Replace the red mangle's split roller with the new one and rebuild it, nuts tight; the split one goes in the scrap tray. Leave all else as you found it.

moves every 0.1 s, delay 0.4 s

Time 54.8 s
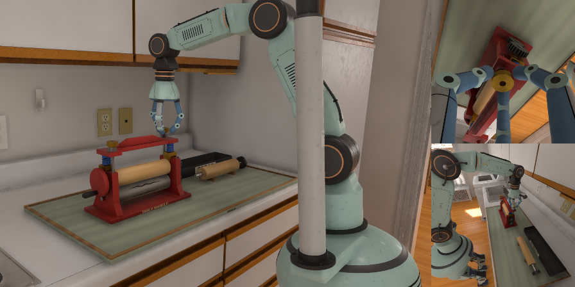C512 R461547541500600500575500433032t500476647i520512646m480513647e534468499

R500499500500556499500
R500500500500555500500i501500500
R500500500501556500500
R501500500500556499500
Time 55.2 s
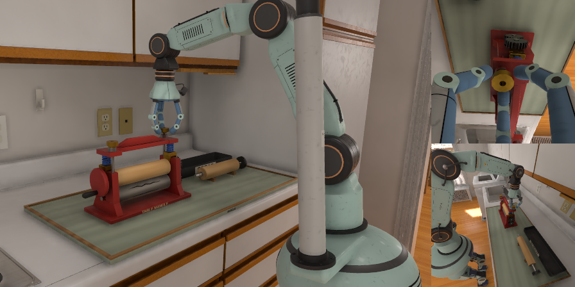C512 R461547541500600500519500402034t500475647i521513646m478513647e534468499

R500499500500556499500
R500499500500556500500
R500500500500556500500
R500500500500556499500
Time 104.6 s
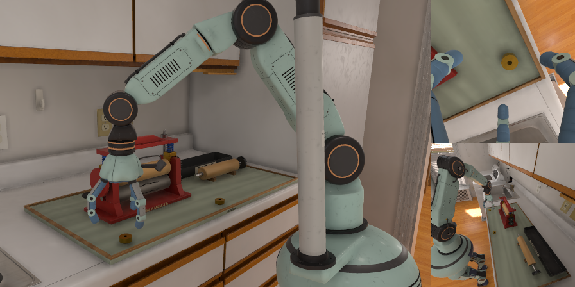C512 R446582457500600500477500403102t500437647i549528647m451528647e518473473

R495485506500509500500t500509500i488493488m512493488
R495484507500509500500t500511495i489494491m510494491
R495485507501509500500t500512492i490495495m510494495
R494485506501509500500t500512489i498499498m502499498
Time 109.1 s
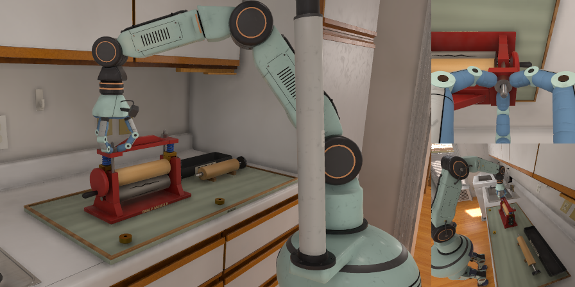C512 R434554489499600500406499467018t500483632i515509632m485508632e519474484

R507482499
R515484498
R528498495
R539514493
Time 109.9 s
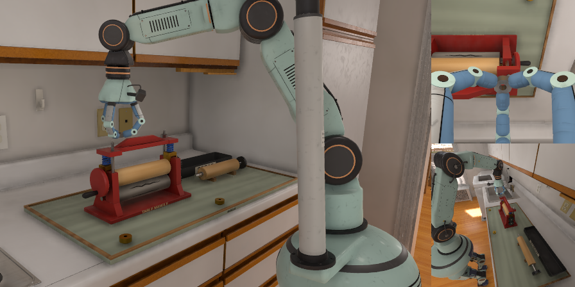C512 R440545487499600500406499467016t500483632i514508632m486507632e526469483

R520547490
R518546490
R517546490
R517546490
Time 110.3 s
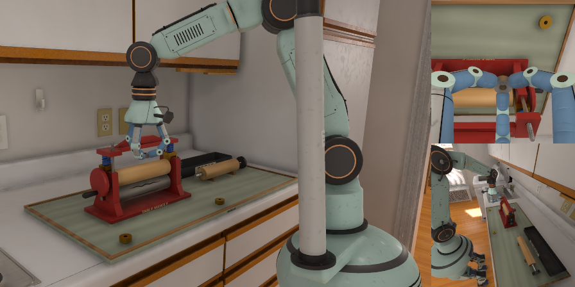C512 R457561483500600500406500467016t500483632i514508632m486507632e536464482

R514543491
R511539493
R506530496
R502520499
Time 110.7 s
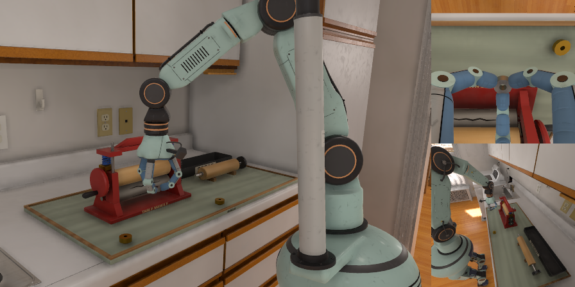C512 R465582478500600500406500467016t500483632i514508632m486507632e532466481

R501513500
R500509500
R500504500
hold
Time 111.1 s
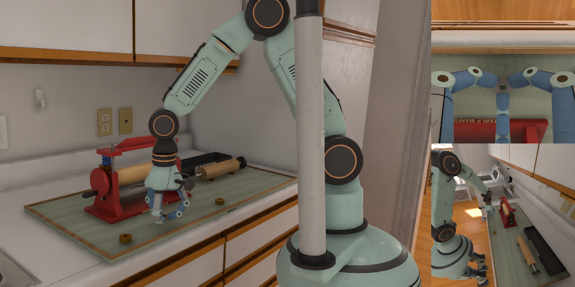C512 R469597476500600500406500467016t500483632i514508632m486507632e525470481

hold
Rt500503499i495497497m505498498
Rt500501499i498499499m502499499
Rt500499500i501500500m499500500
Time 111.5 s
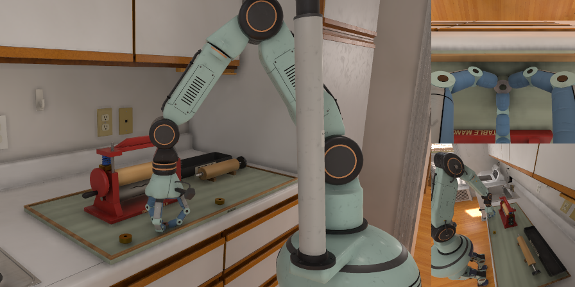C512 R469601476500600500406500467016t500483632i514508632m486507632e523471481

Rt500497500i503502500m497502500
Rt500495500i504503500m496503500
Rt500493500i507504500m494504500
Rt500495500i505503500
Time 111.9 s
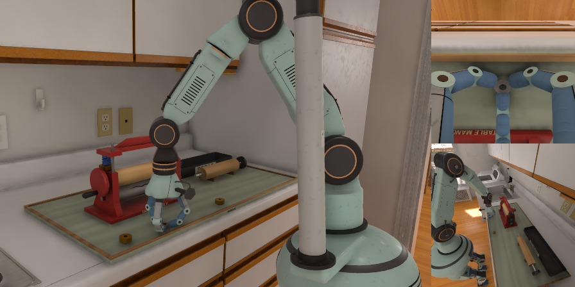C512 R469601476500600500406500467018t500482632i515509632m485508632e523471481

Ri503501500
hold
hold
R500499500
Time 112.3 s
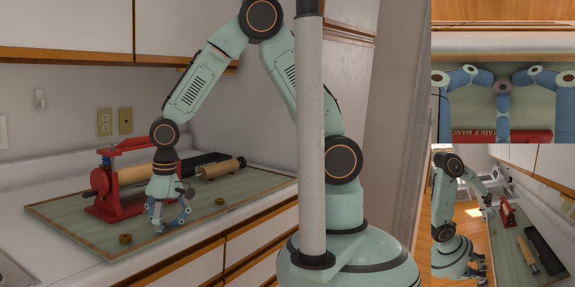C512 R469600476500600500406500467031t500476632i520512632m480511632e523471481

R500492500
R500483501
R502472508
R504463516
R507460524
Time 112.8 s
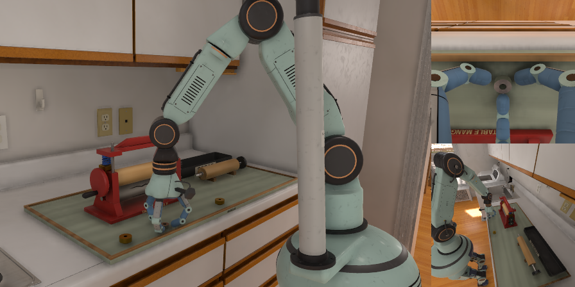C512 R469599476500600500406500467033t500475632i521512632m479512632e524470481

R509459531
R510460534
R509460534
R509459534
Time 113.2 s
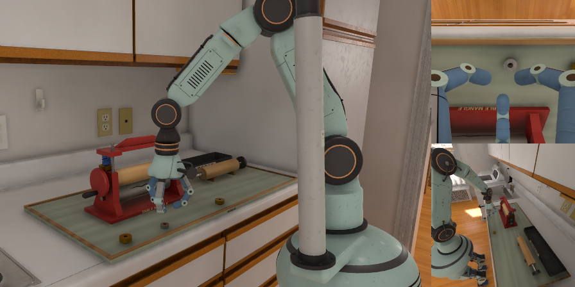C512 R471584482500600500406499467033t500475632i521512632m479512632e536464483

R509460534
R507461536
R504463537
R496468541
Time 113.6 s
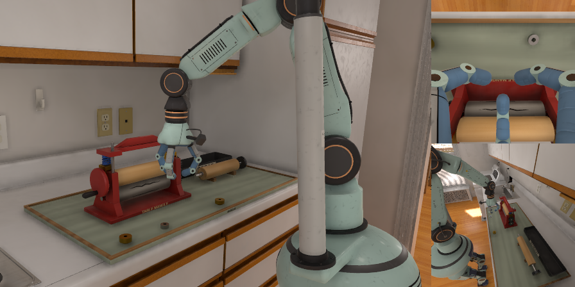C512 R475569495500600499406499467033t500475632i521512632m479512632e546461485

R487475544
R478484545
R473490544
R471494542
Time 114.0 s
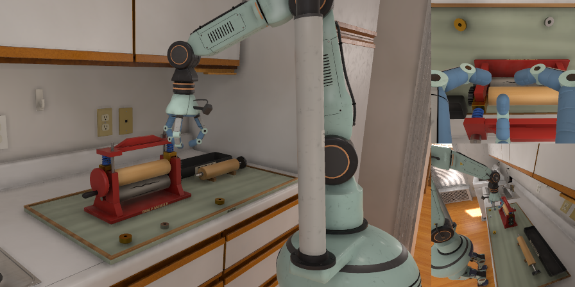C512 R478552511500600499406499467033t500475632i521512632m479512632e554459485

R474496537
R480497528
R487498517
R494499508
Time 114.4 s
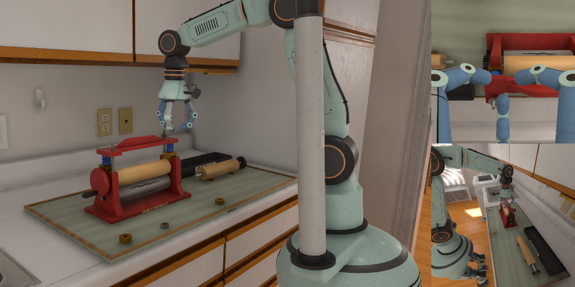C512 R467545532500600499406500467033t500475632i521512632m479512632e541464494

hold
hold
hold
R500507500
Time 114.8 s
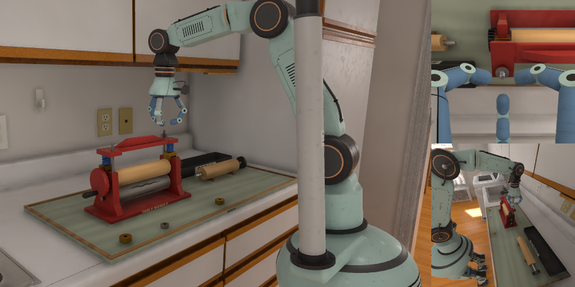C512 R461544541500600500406500467033t500475632i521512632m479512632e534468499

R500515500
R500519500
R500520500t500505500i496498500m504498500
R500517500
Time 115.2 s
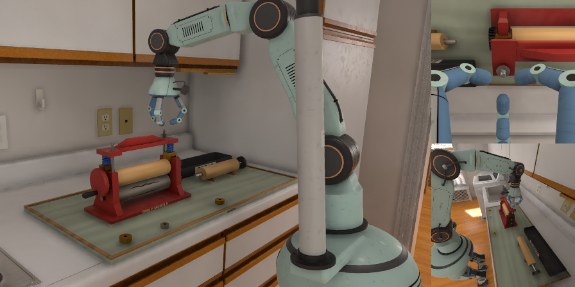C512 R461545541500600500406500467033t500475632i521512632m479512632e534468499

R500511500t500505500i496498500
R500505500t500503500i496498500m504498500
R500502500t500503500i496498500m504498500
Rt500503500i496498500m504498500
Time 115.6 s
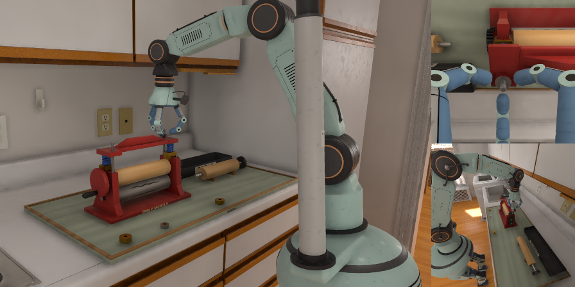C512 R461553541500600500406500467027t500479632i519511632m481511632e533469499

Rt500503500i496498500m504498500
Rt500499500i499500500m501500500
Rt500501499i497498498m503498498
R500499500t500503497i495497496m506496495
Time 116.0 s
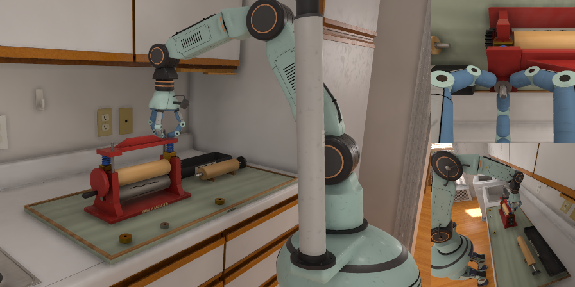C512 R461554541500600500406500467020t500482632i515509632m484509632e533469500

R500494500t500505497i493496495m507496494
R500488500m507496496
R500484500t500504498i494497497m506497497
R501483499
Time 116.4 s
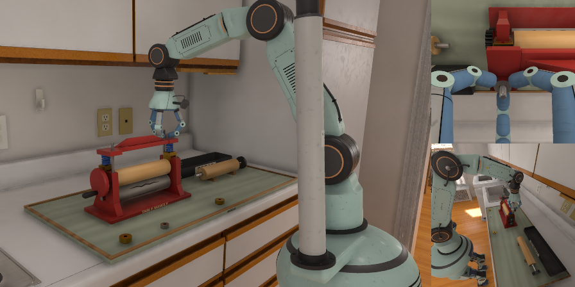C512 R461554541500600500406500467018t500482632i514508632m485508632e533469500

R504482495
R510482488
R519493477
R527505467
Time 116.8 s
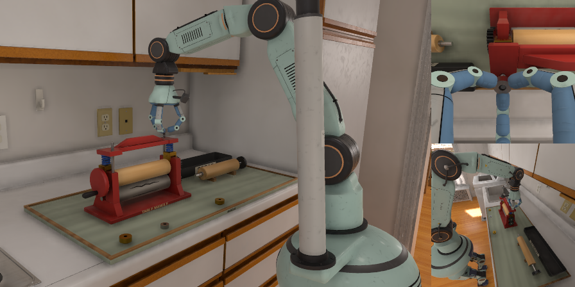C512 R461548541500600500406500467017t500483632i514508632m486508632e534468499

R530512462
R530516462
R528522464
R526528466
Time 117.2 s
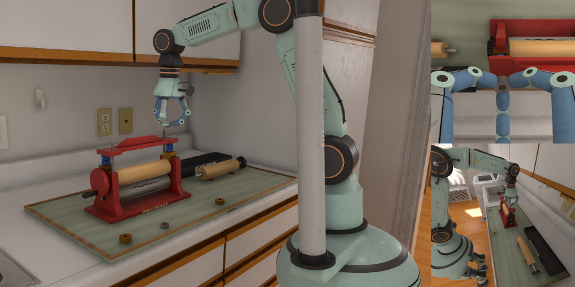C512 R466545534500600500406500467017t500483632i514508632m486508632e539465495

R521535471
R516541475
R511545479
R509547482
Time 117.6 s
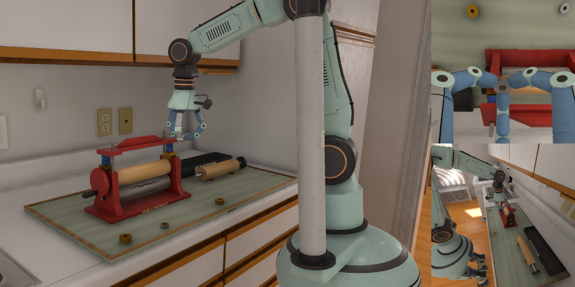C512 R480555516500600500406500467017t500483632i514508632m486508632e554459486

R509548483
R509547483i495496496
R508544485
R506539489
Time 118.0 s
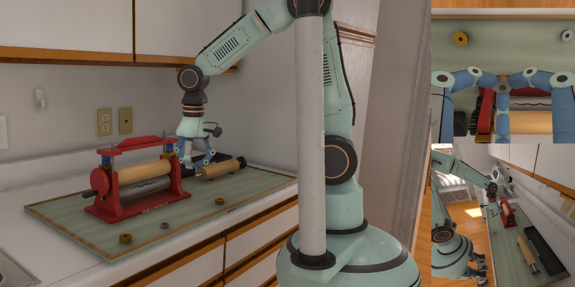C512 R485571507500600500406500467017t500483632i514508632m486508632e554459486

R503529494
R501520498
R501514499
R501510500
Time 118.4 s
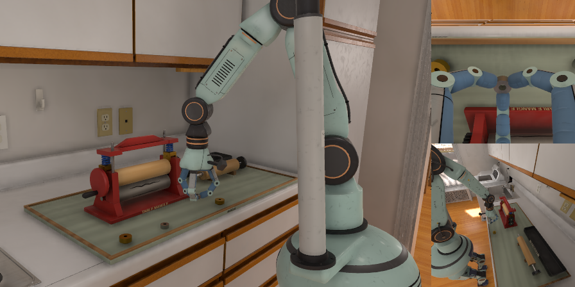C512 R489593500500600500406500467017t500483632i514507632m486508632e541463488

hold
hold
hold
R500500500t500502499i497498498m503498498
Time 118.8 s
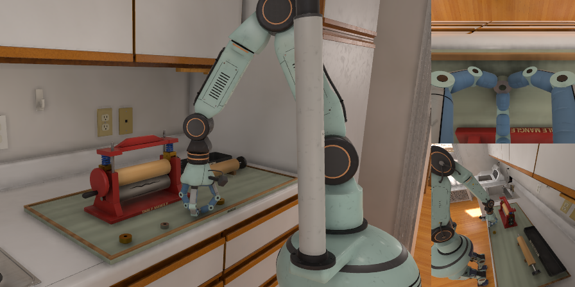C512 R489600499500600500406500467017t500483632i514507632m486508632e535465490

Rt500501500i499500500m501500500
Rt500498500i502501500m498501500
Rt500496500i504502500m496502500
Rt500493500i506504500m494504500
Ri506504500m494503500
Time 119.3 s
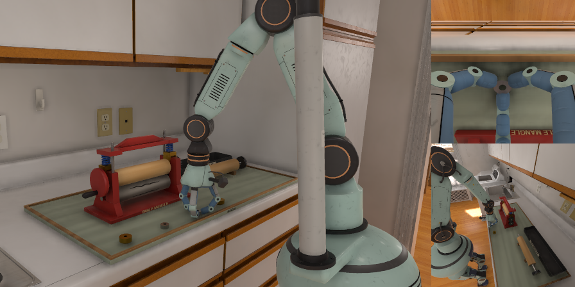C512 R489601499500600500406500467017t500483632i514507632m486508632e535465490

hold
Ri502501500m498501500
R500496500t500497500i502502500m498502500
R500489500
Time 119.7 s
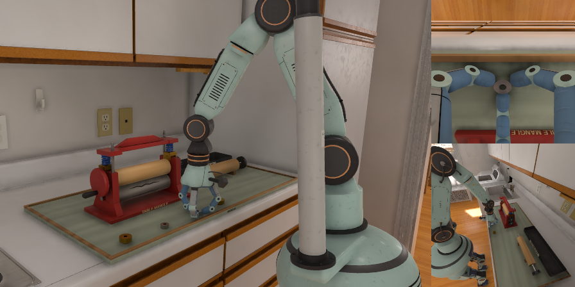C512 R489601499500600500406500467028t500477632i519510632m481511632e535465490

R497479501500502500500
R494469502500505500500
R490463503500509500500
R485461505500514500500
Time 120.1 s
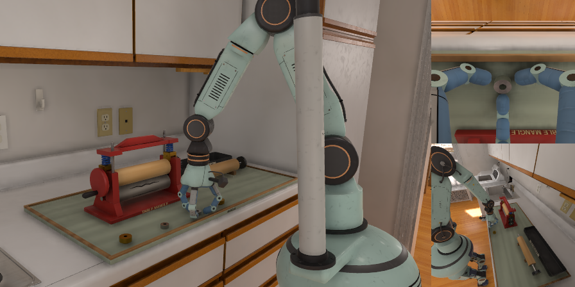C512 R489599499500600500406500467035t500474632i522513632m478513632e537464489

R482461507500517500500
R481461508500518500500
R481462508500518500500
R481462507500518500500
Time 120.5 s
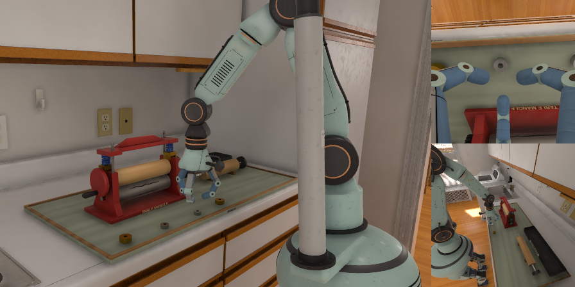C512 R486585500500600500403500477038t500473632i523514632m477514632e546461487

R480461507500518500500
R479462507500517500500
R477466508500517499500
R475470510500518499500
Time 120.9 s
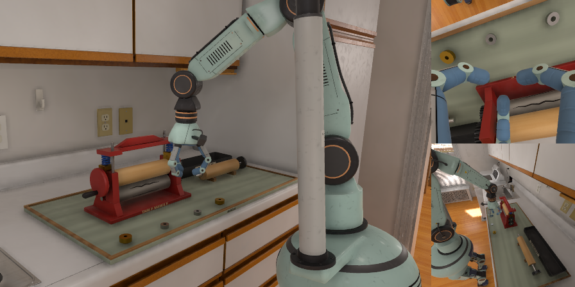C512 R478568504499600500400499504038t500473632i523514632m477514632e550460486

R471475511500518500500
R468481512500517500500
R465486513500517500500
R463490514501517500500
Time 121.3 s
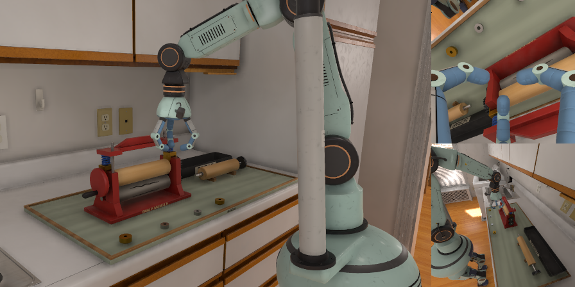C512 R469552507500600500405500530038t500473632i523514632m477514632e546461487

R468494512501514501500
R476497509500510501500
R486498505500506500500
hold
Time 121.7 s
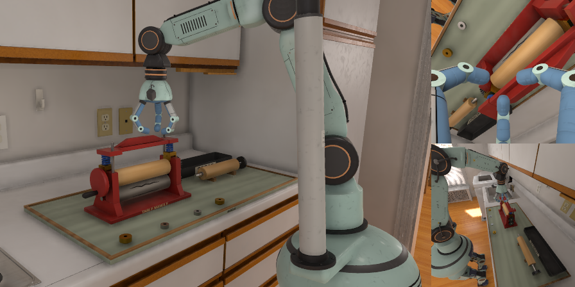C512 R455544513500600500416501554038t500473632i523514632m477514632e534466490

hold
R500500500500500501500
hold
hold
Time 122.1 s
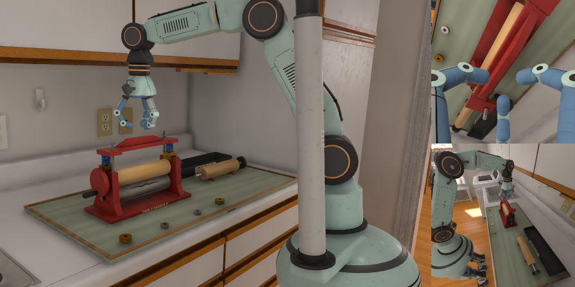C512 R446542516500600500424500565038t500473632i523514632m477514632e528469492

R500507500
R501515500
R501521500
R500522500
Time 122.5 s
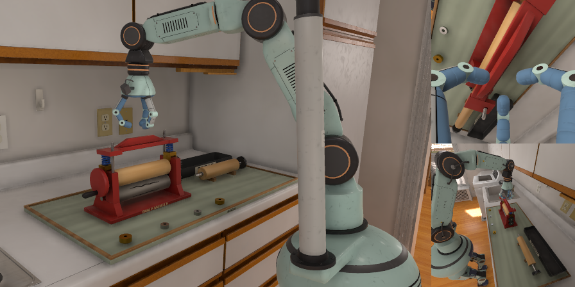C512 R445542516500600500424500565038t500473632i523514632m477514632e528469492

R500518500
R500512500
R500506500
hold
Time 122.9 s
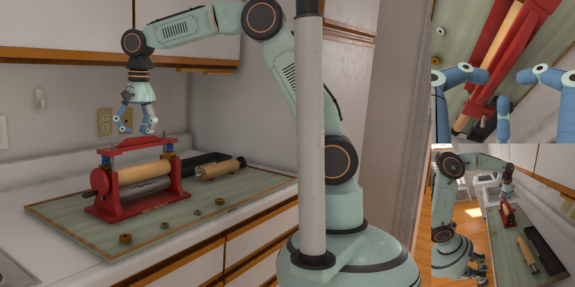C512 R446549516500600500424500565038t500473632i523514632m477514632e527470492

hold
Rt500506501i496497501m504498501
hold
Ri496497500m504497500
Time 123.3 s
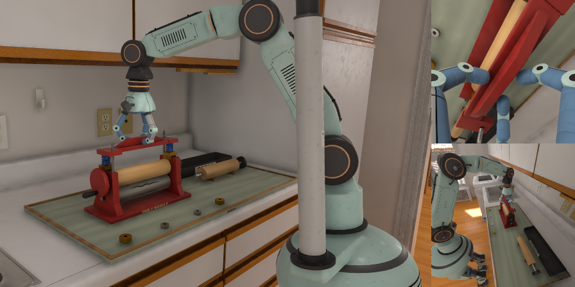C512 R446554516500600500424500565038t500473632i523514632m477514632e526470493

Rt500503500i495497500m504497500
Rt500503500i495497500m504497500
Rt500503500i495497500m504497500
Rt500498500i495497500m505497500
Ri495497500m505497500
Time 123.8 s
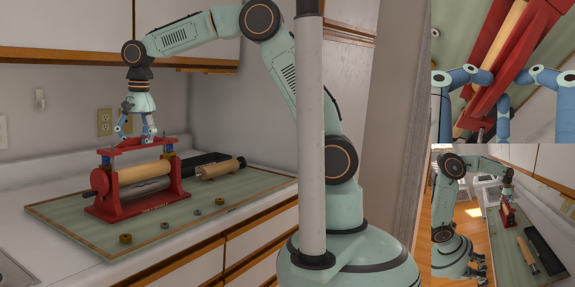C512 R446554516500600500424500565028t500479633i519511633m481511633e526470493

Ri495497500m505497500
Ri495497499m505497499
Ri495497499m505497499
Ri495497499m501500499
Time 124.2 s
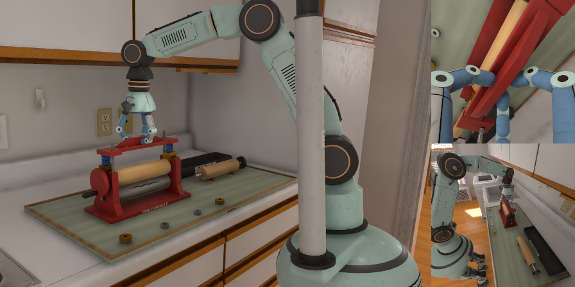C512 R446554516500600500424500565019t500479633i513508633m486508633e526470493

R500500500i495497500
Rt500504499i497498498m503498498
Rt500510495i491494491m511493492
Rt500515491i485490484m517490486
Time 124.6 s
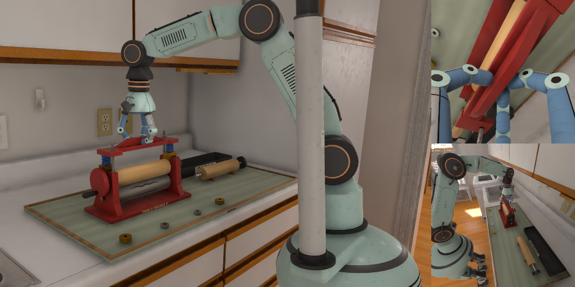C512 R446554516500600500424500565013t500477633i508505633m491505633e526470493

Rt500516490i484489482m517489484
Rt500516491i483488483m517489485
hold
hold
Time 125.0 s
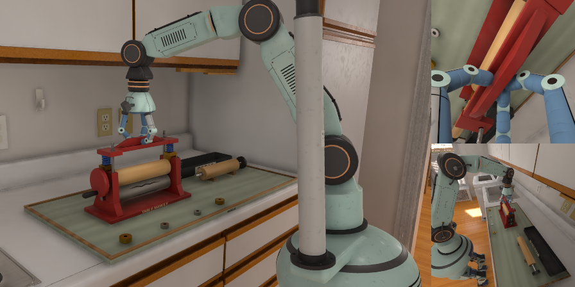C512 R445554516500600500424500565009t500479633i506505633m492505631e526470493

hold
R500497500
R500494500
R500492500t500516490
R500493500
R500494500
hold
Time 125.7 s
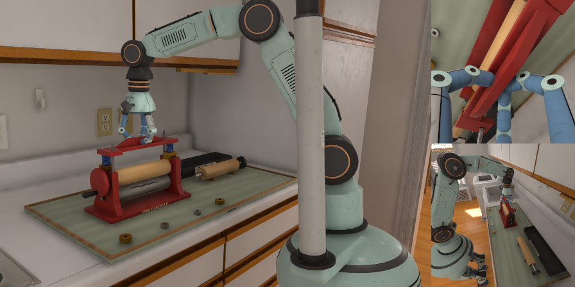C512 R445553516500600500424500565008t500480633i505505632m494505632e527470492

hold
hold
R500497500
R500495500
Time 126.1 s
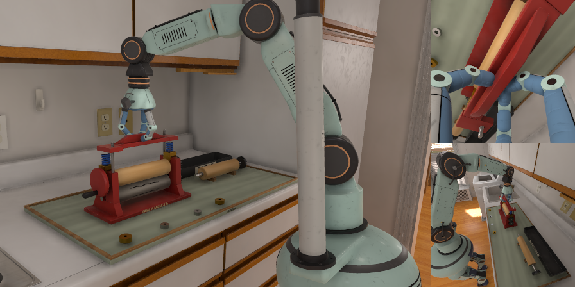C512 R445551516500600500424500565008t500480633i505505632m494506632e527470492

R500491500
R501489500
R501488500
R500487500
